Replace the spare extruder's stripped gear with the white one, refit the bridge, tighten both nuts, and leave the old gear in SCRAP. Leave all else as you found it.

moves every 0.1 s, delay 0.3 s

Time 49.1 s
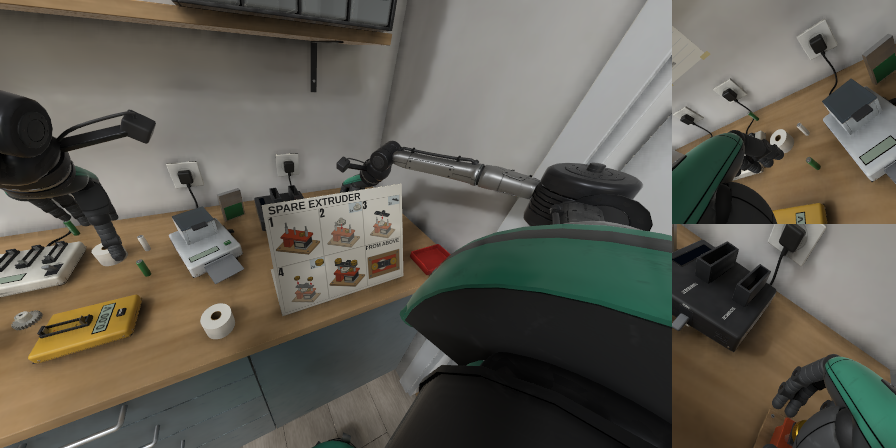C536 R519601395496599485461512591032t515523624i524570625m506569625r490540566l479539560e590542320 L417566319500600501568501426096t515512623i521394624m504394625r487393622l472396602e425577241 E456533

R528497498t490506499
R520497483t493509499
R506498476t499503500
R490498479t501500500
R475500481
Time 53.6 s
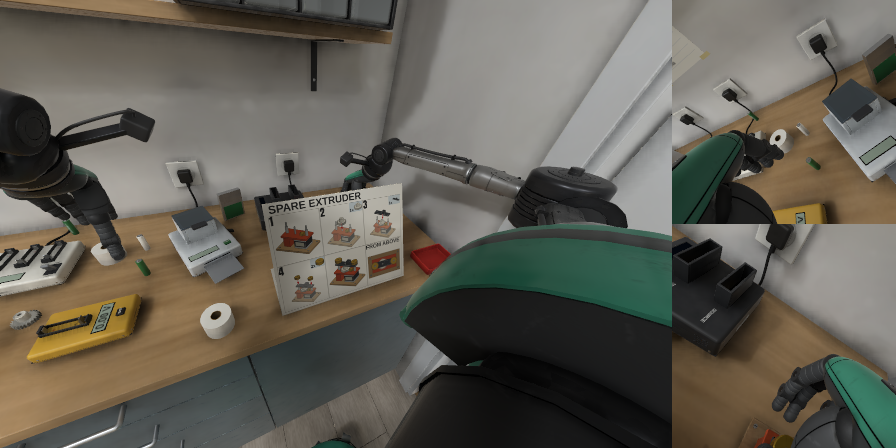C537 R523601400495599484461513591033t523520625i524569625m506566624r490540566l479539560e589543320 L417566319500600501568501426096t515512623i521394624m504394625r487393622l472396602e425577240 E456533

R495498478t500501500
R480498482m500499500
R466500479i501496499m500495499
R463501487i501490498m500494499
R468502510i500492498m501489498
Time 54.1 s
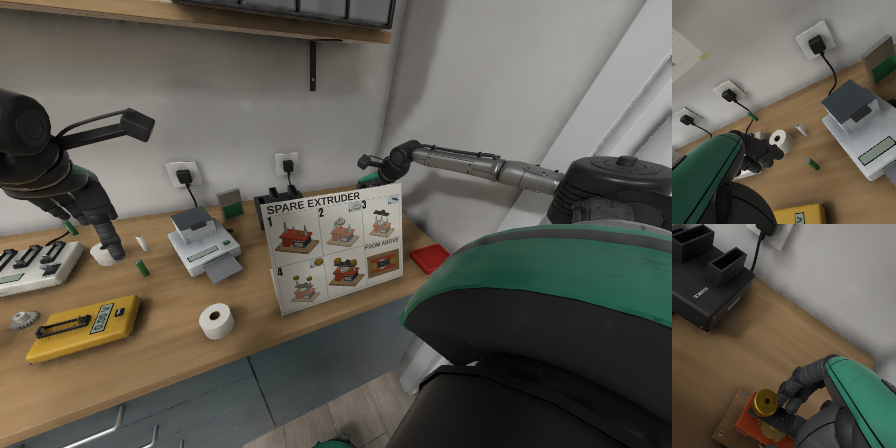C537 R531600395495599486462511592036t513524624i523574626m506575626r490540566l479539560e595536314 L417566319500600501568501426096t515512623i521394624m504394625r487393622l472396602e424577240 E456533

R487501528i500499500m501492499
R512502528m500499500
R529501519m500502501
R532500511i500501500
R530498502t491503499
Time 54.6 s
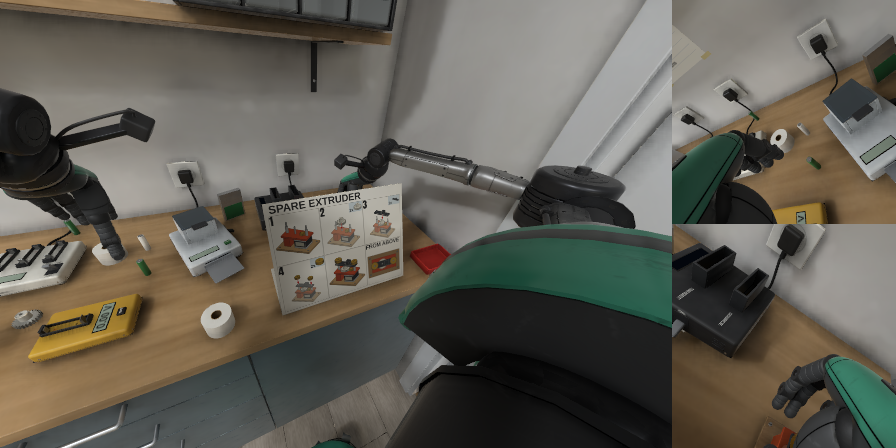C536 R518601397496599485461512591031t515523624i524569625m506569625r490540566l479539560e589544321 L417566319500600501568501426096t515512623i521394624m504394625r487393622l472396602e425577241 E456533

R523497488t490509499
R510498477t497504499
R495498477t500501500
R480498481t502500500m500500499
R467500479m500495498
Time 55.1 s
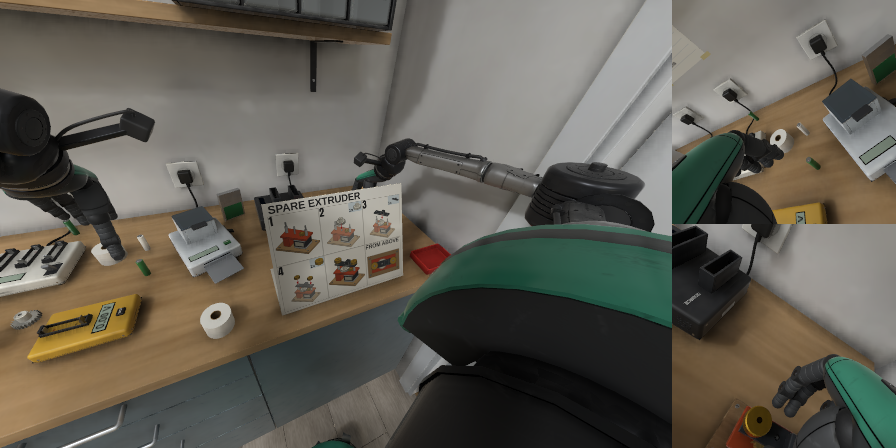C537 R531601400495599485461512591033t514522624i524571625m506571626r490540566l479539560e593539317 L417566319500600501568501426096t515512623i521394624m504394625r487393622l472396602e424577241 E456533

R464501487t501499500i500489499m500494498
R470502512m500491498
R487503529i500499500
R512503528m500499500
R529501519m500502500
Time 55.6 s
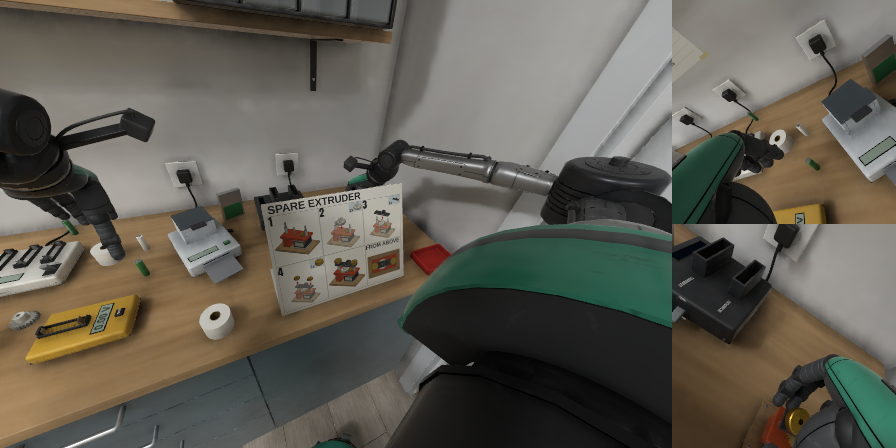C537 R522600391496599485461512591035t515523624i524571625m506575626r490540566l479539560e594538316 L417566319500600501568501426096t515512623i521394624m504394625r487393622l472396602e424577240 E456533

R532499511m500502501
R528498502t494507499
R520498486t497509499
R510498476t499503500e518483483 Le500500499
R495497477t501500500
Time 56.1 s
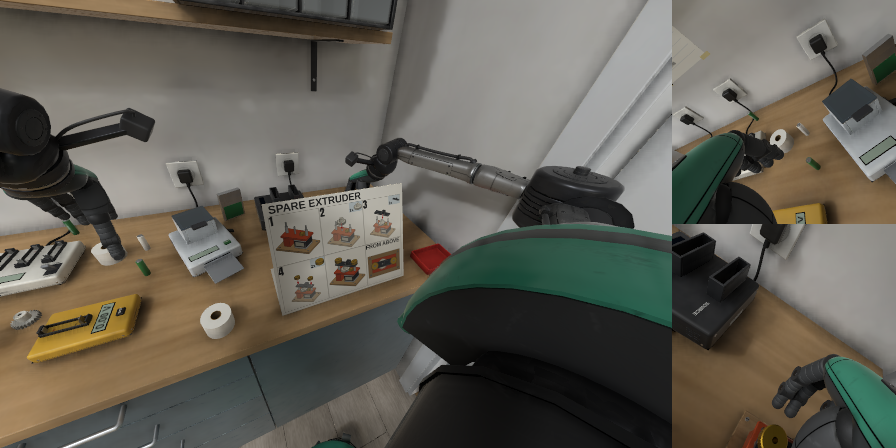C537 R528601402495599485461512591036t516519625i524570625m506571625r490540566l479539560e591541319 L417566319500600501568501426096t515512623i521394624m504394625r487393622l472396602e424577241 E456533

R480497481t501499500
R467501479
R472501484500499500500i499489499m500494498
R489500497502499501500m501491497
R506501510504500502500i500499500m500491498
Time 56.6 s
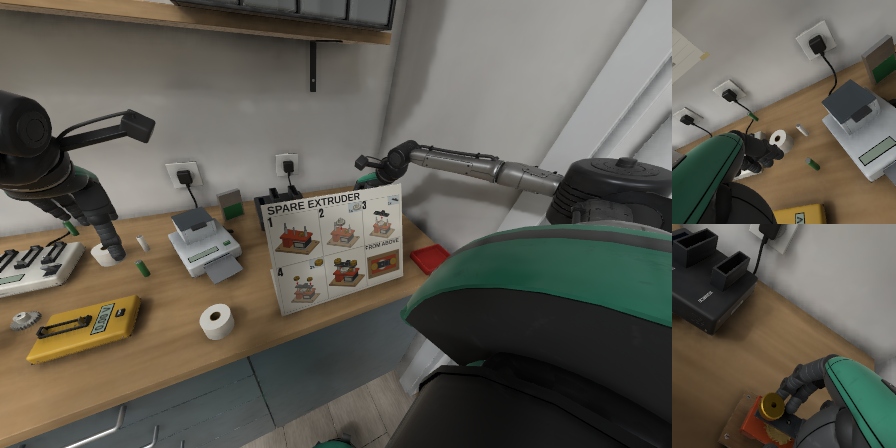C537 R528600394495599486462511592039t515523624i524580626m506575627r490540566l479539560e595537314 L417566319500600501568501426096t515512623i521394624m504394625r487393622l472396602e424577240 E456533

R513501518505500503500i500501500m500499500
R512501516505500502500
hold
R502499502m500501500
hold
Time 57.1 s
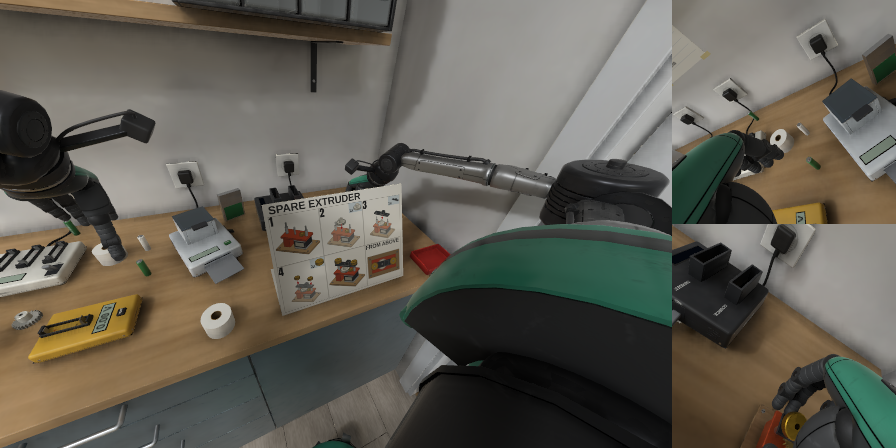C537 R524601395493599490461506592031t515523624i524570625m506569625r490540566l479539560e594538316 L417566319500600501568501426096t515512623i521394624m504394625r487393622l472396602e424577241 E456533

Rm500501500
Rt500504500i500495500m500496500
R501500499t500509500
Rt500506500i500495500
R501500499i500495500m500496500
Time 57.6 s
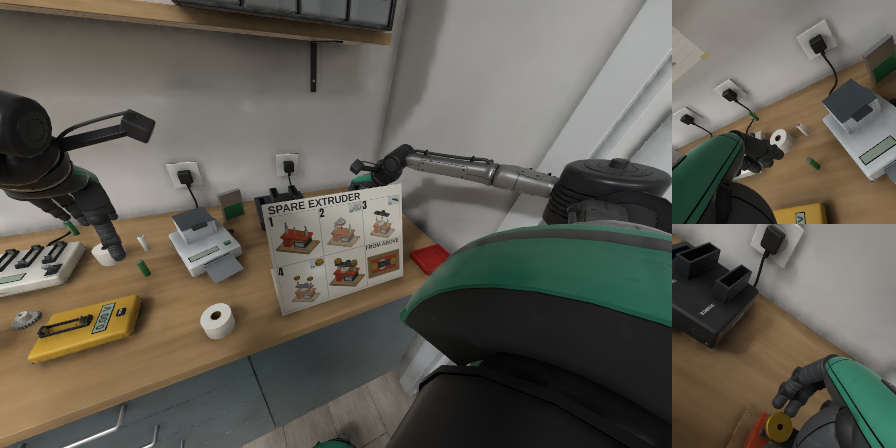C537 R526601397492599493461504592032t515523624i524570625m506570625r490540566l479539560e595538315 L417566319500600501568501426096t515512623i521394624m504394625r487393622l472396602e424577241 E456533

Rt500498500i500499500m500496500
Rm500496500
Rt500503499i499497499m500500499
Rt501508499i499495499m500499499r500501498l500500498
R500498499t501509498i499494499m500499499r500500497
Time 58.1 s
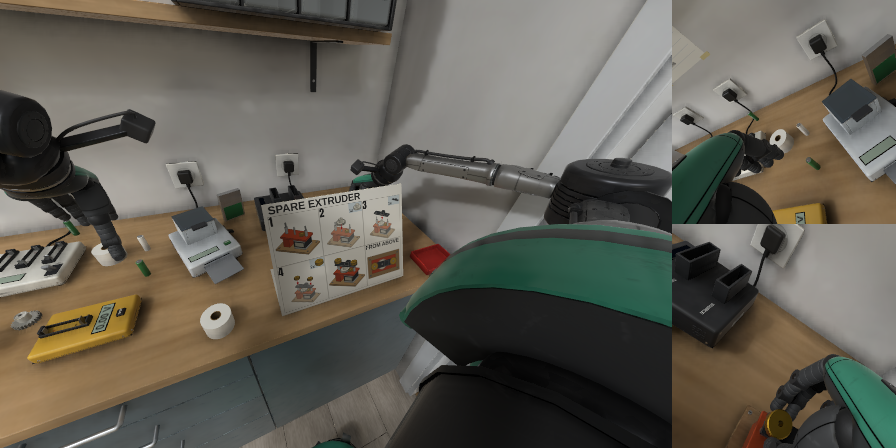C537 R526601397492599493461504592022t515528624i524566626m506565625r490540566l479539560e595538315 L417566319500600501568501426096t515512623i521394624m504394625r487393622l472396602e424577240 E456533

R500497499t501506499i500495499l501500497
R500496500r500500497
R500496500t500506499i499494499m500498500r500500497l501500497
Rt500505499i499495499m500499500
R500498500t501506499m500499500r500500497l500500498
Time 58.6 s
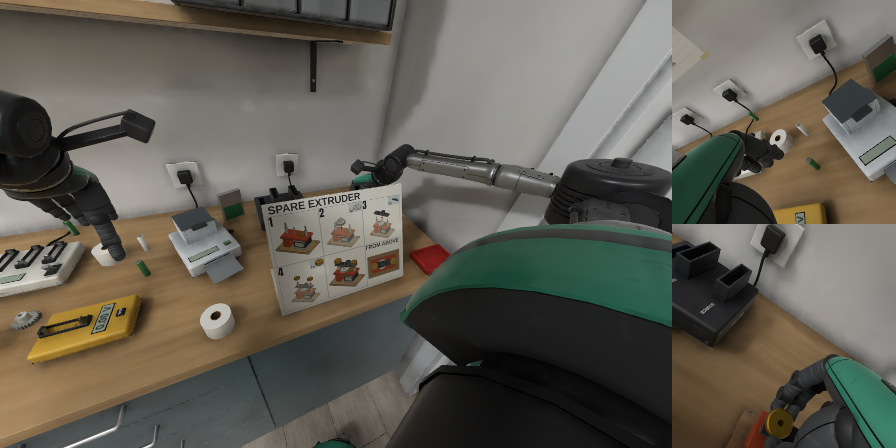C537 R526601396492599493461504592018t515530624i524565626m506563624r490540563l479539557e595537315 L417566319500600501568501426096t515512623i521394624m504394625r487393622l472396602e424577240 E456533

Rt501504499i500497499l500500498
Rt501503499r499501498l500501499
Rm500501500
R500496499i499496499m500499500r499502500l500501500
R500490499t502504499
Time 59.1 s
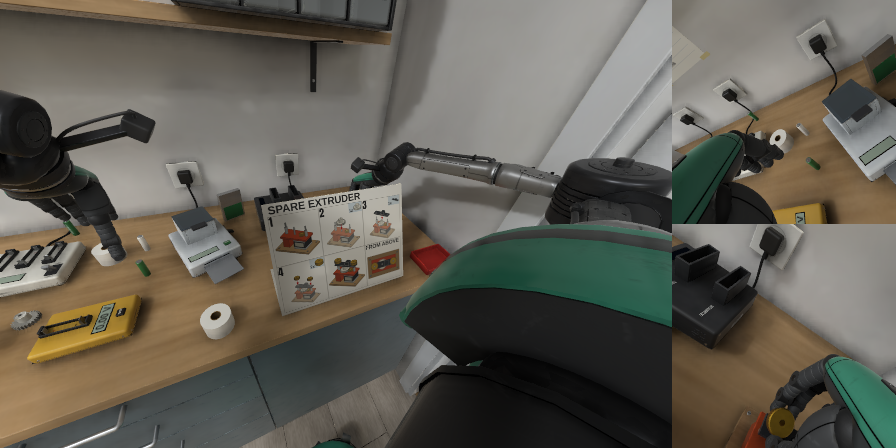C537 R526600397492599493461504592016t514531624i524563626m506562624r491540559l479539554e595537315 L417566319500600501568501426096t515512623i521394624m504394625r487393622l472396602e424577240 E456533

R501486500
R502486501
R506489506
R513493514
R521497523
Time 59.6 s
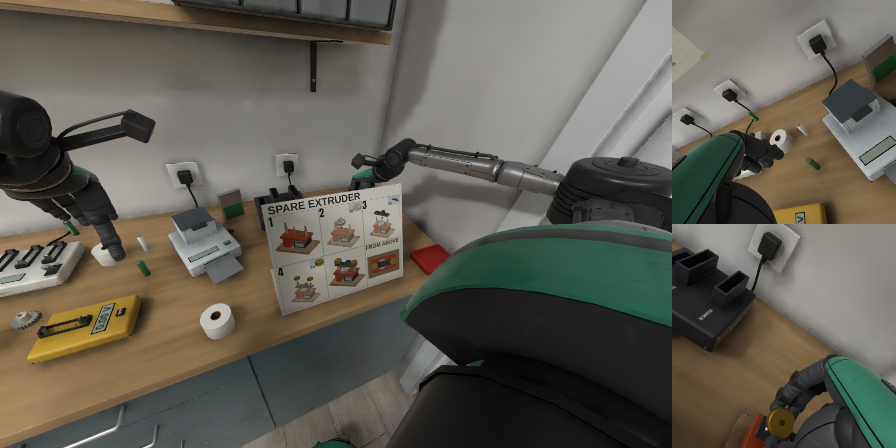C537 R526596397492599493461504592016t515531624i524563625m506561624r490542559l479541553e596537314 L417566319500600501568501426096t515512623i521394624m504394625r487393622l472396602e424577240 E456533

R529500531
R534504536
R537509539500501500500t501506499i500495499
R534518536t501507499m500499500r500500499l500500499
R528529530t501508498i499494498r500501498l500501498
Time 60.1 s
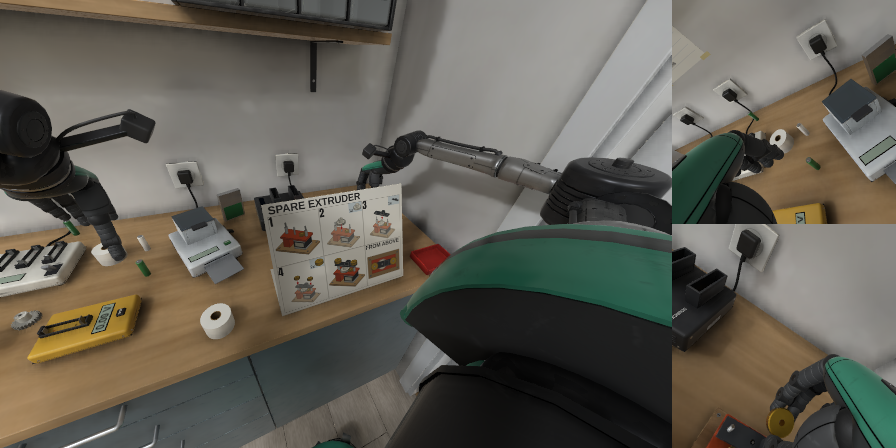C537 R536594407492599492460504592016t515531624i524563625m506561624r490542559l479541554e593539317 L417566319500600501568501426096t515512623i521394624m504394625r487393622l472396602e424577240 E456533

R520538522t501508498m500498499
R512542513t502509498i498493498m500498499r500501498
R505538505m500498499
R502529501i499493498m500498499l500500499
R500518500t502509497i499492498m500497499
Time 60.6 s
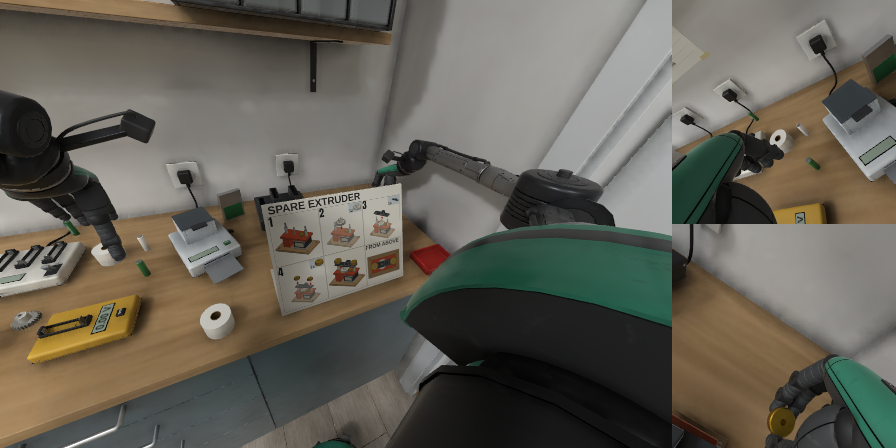C537 R550605421492599492461504592013t515533624i524562625m506561624r490542557l478541552e585546323 L417566319500600501568501426096t515512623i521394624m504394625r487393622l472396602e424577240 E456533

R500511500
R500508500
R500508500
R499506500t501506499
Rt499499501i500501501m500500501
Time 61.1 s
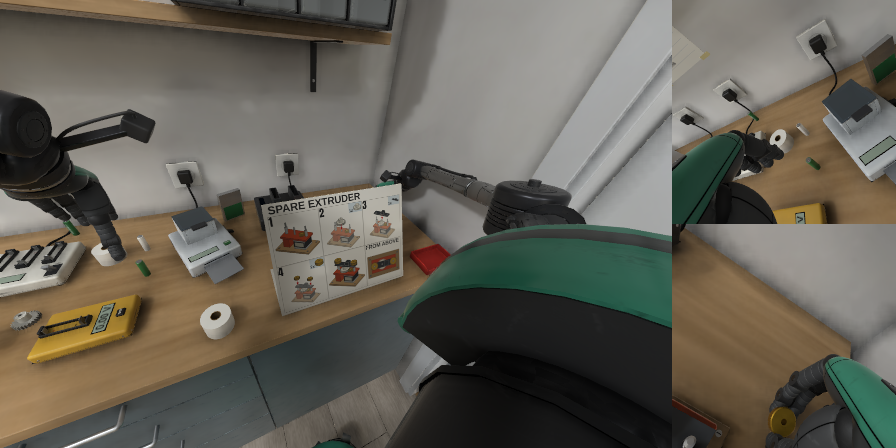C537 R551618423492599492461504592012t515534624i524562625m506560624r490543556l478541551e582551325 L417566319500600501568501426096t515512623i521394624m504394625r487393622l472396602e424577240 E456533

Rt499499501i500501501m500501501
R500502499500500500500t499500500
R500502499m500500501
Rt500499500m500501501r500500501l501500501
R500502499501500500500t499497501i501501501m500502502r500499502l501499502
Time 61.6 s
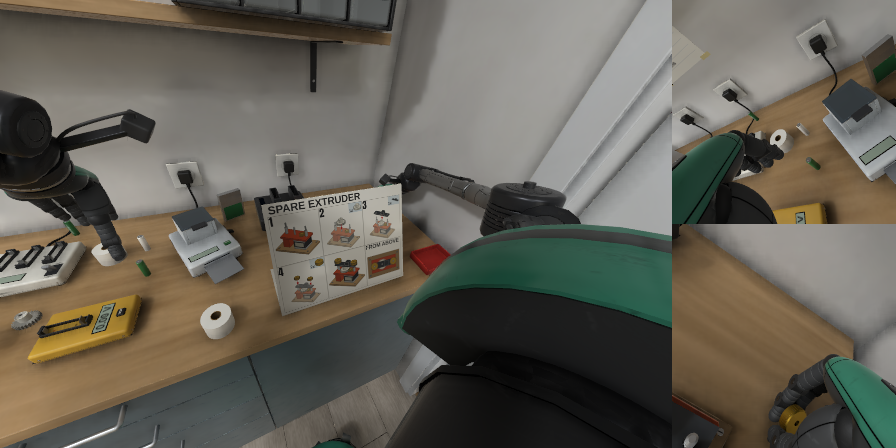C537 R551620423492599493461503592002t516539623i523556624m506557623r490543556l478541551e581552325 L417566319500600501568501426096t515512623i521394624m504394625r487393622l472396602e424577241 E456533

R500501498504500501500r500499503l501499503
R500500498506500502500t500497501i501504501m500503502r500499504l501499503
R500500498507500502500i500504500l500499503
R500499498507500502500t500497501r500499503l500499503
R500499498508500502500i500502500
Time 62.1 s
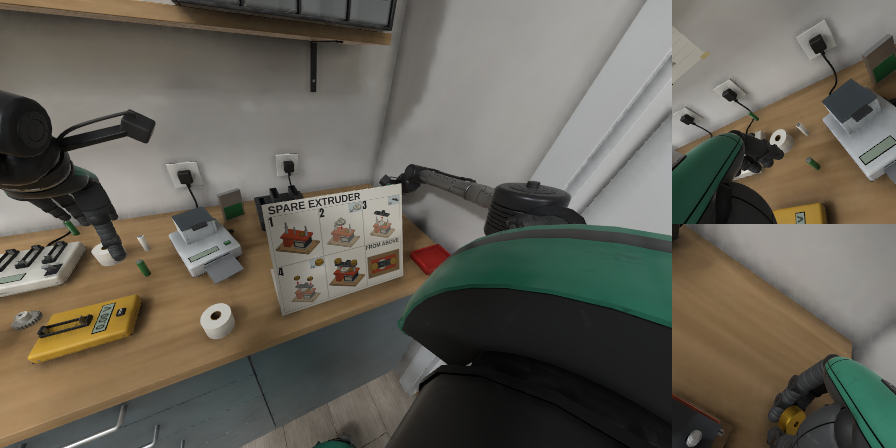C537 R551620423491600496461500592004t515537623i523556625m506557624r490542558l479541553e583551324 L417566319500600501568501426096t515512623i521394624m504394625r487393622l472396602e424577241 E456533

R500499498508500503500r500499502
R501499498508499502500l501500501
R501499499506500502500
Rr500500501
Rl500500501
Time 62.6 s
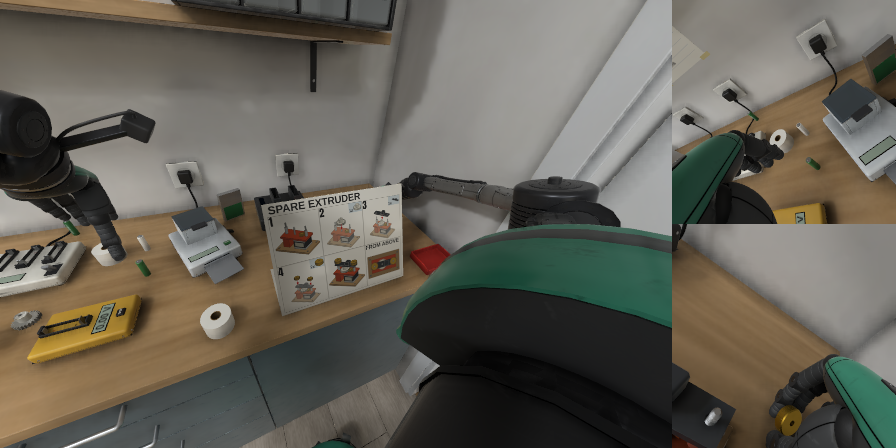C537 R551619423487599511462485591010t515535624i523560625m506560625r490540563l478539557e589547320 L417566319500600501568501426096t515512623i521394624m504394625r487393622l472396602e424577241 E456533

hold
Rm500501500
Rt499498500i500501500
Rt499494500i500505500m500505500r500500501l500500501
Rt499489500i500509500m500509500r500500502
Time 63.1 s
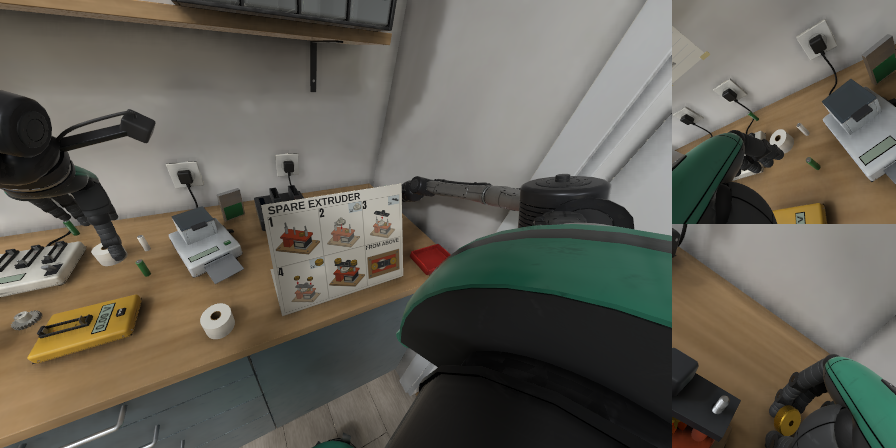C537 R551619423486598514462481591011t516535624i524561625m506560625r490540564l479539558e590546320 L417566319500600501568501426096t515512623i521394624m504394625r487393622l472396602e424577241 E456533

Rt500488500i500510500m500510500l500500502
R500500499t500488501
Rt500490501i500504500m500504500
Rt500491501
Rt499492501
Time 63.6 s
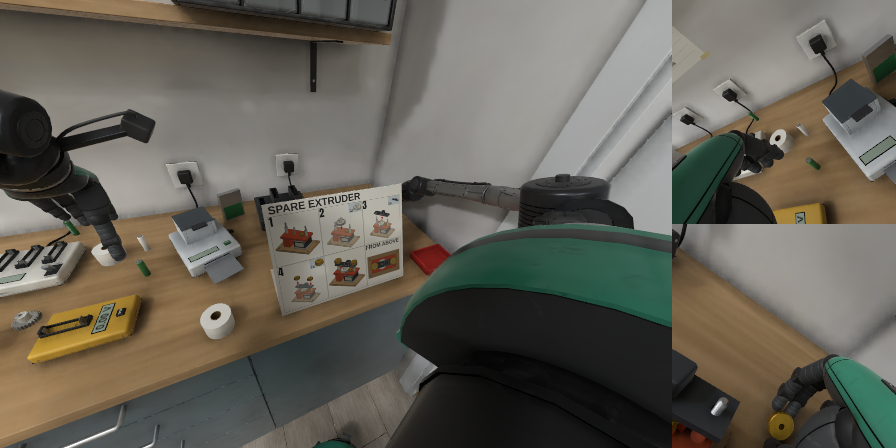C537 R551619423486598515462481591028t515527624i524570625m506570625r490540566l478539559e590546320 L417566319500600501568501426096t515512623i521394624m504394625r487393622l472396602e424577241 E456533

hold
Rt499493501
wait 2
R500499502
R499495504
R498492506t499496500
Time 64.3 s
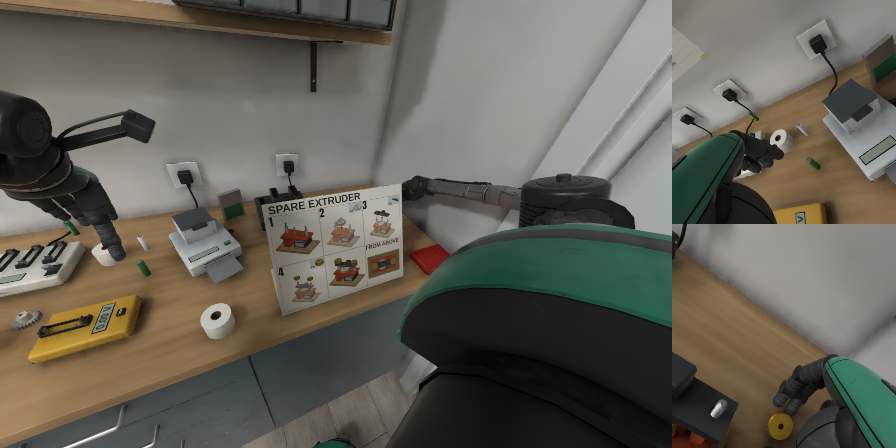C537 R551619423486598515462481591036t515521624i524572625m506573625r490540566l478539560e590546320 L417566319500600501568501426096t515512623i521394624m504394625r487393622l472396602e424577241 E456533

R498490507t500502500
R498491507t500505499
R498493507
R497496508
R497498508
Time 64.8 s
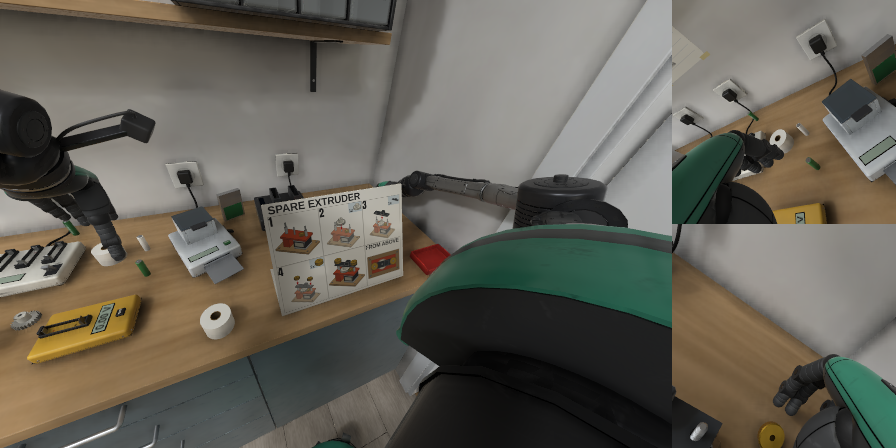C537 R551616425486598514462481591041t515517625i524572625m506573625r490540566l478539560e589546320 L417566319500600501568501426096t515512623i521394624m504394625r487393622l472396602e424577240 E456533

R497499508
R497500507
R497498507
R498495506
R499491504
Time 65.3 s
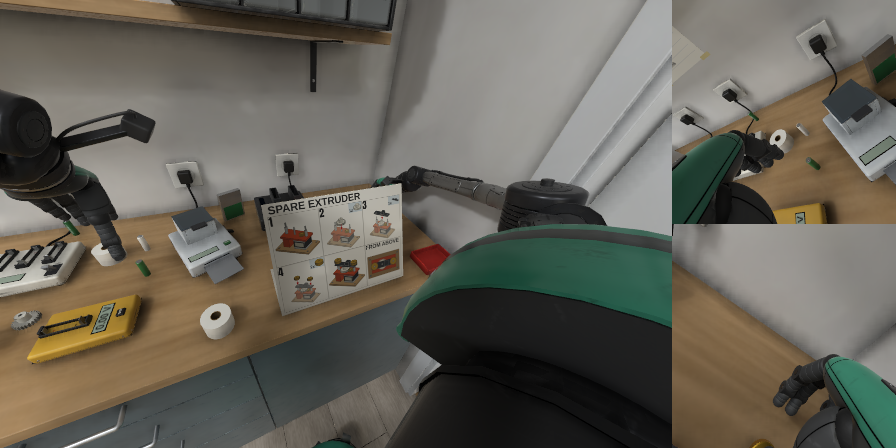C537 R549614429486598514462481591037t515521624i524572625m506573625r490540566l478539560e586549322 L417566319500600501568501426096t515512623i521394624m504394625r487393622l472396602e424577240 E456533

R499487501499500499500
R501483496493499497500
R502481491487500494500e494492505
R503483490486500494500
R503486492488500494500
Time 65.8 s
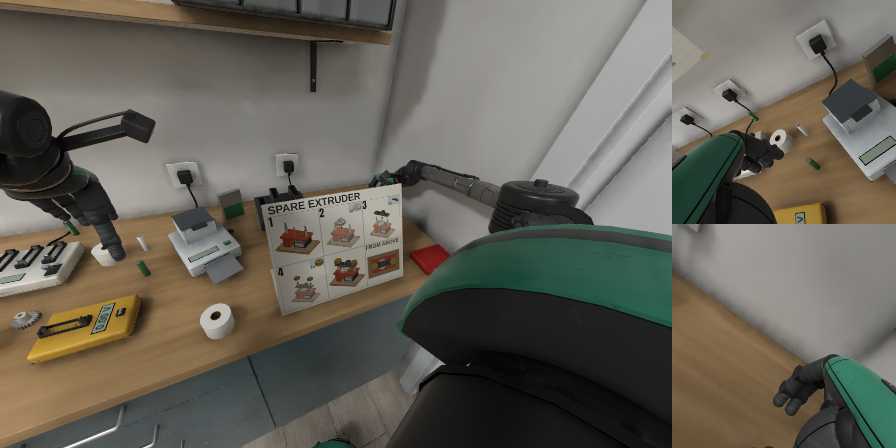C537 R548611431487598513461483591037t515521624i524572625m506573625r490540566l478539560e584550324 L417566319500600501568501426096t515512623i521394624m504394625r487393622l472396602e424577240 E456533

R502492495
R501496498497500499500
hold
hold
hold
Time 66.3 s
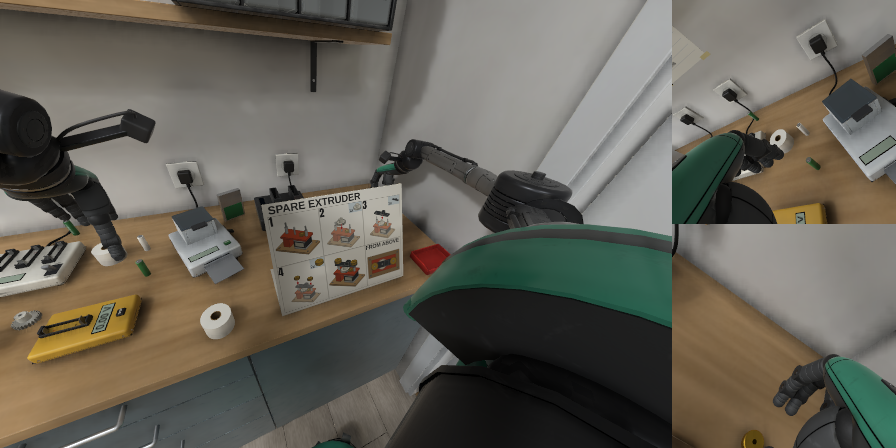C537 R550604427495600495461503592037t515521624i524572625m506573625r490540566l478539560e580548326 L417566319500600501568501426096t515512623i521394624m504394625r487393622l472396602e424577240 E456533

Rt500497501i499505501m500496498
Rt500487502i497516502m499483487
Rt500476501i495526501m499472467
Rt500472498i494527497m500477458
Rt500479497i494517496m501488464
hold
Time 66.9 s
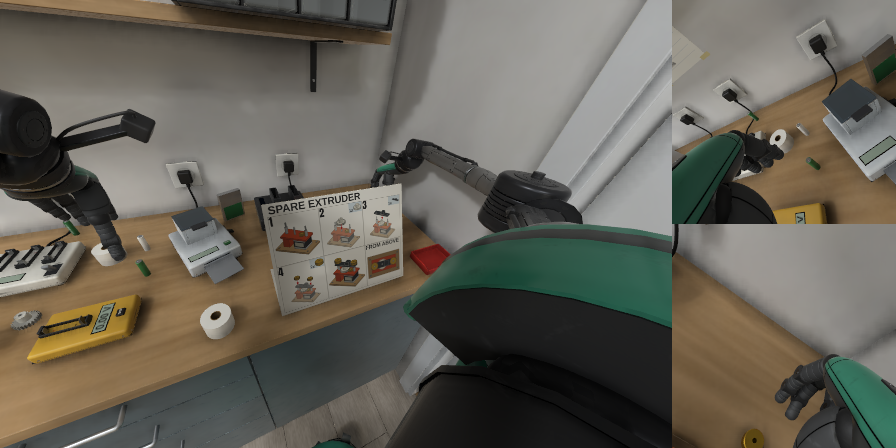C537 R550604427495600494461503592047t515509626i521588628m505555611r490540566l478539560e580548326 L417566319500600501568501426096t515512623i521394624m504394625r487393622l472396602e424577240 E456533

Ri498505498m501500492
hold
Rm500500499
hold
hold
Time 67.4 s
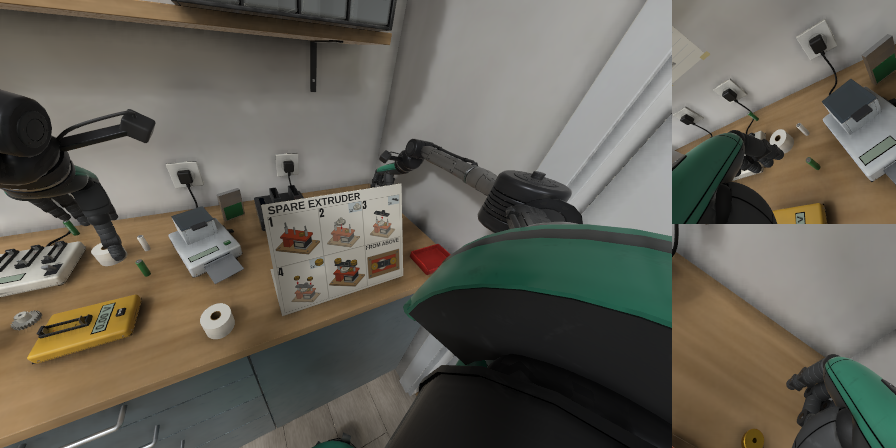C537 R550604427495600494461503592069t515488623i515602625m506544575r490540566l478539560e580548326 L417566319500600501568501426096t515512623i521394624m504394625r487393622l472396602e424577240 E456533

R499492498t500510502i500494501
R498484496500500501500t500516502i500489501
R493478487500500502500t500515501i500489500
R488478477500500503500t500511500
R482484464500500503500t500509499i500494499
R478492457500500503500t500511500i500490500
R477499456500500503500t500512500i500488500
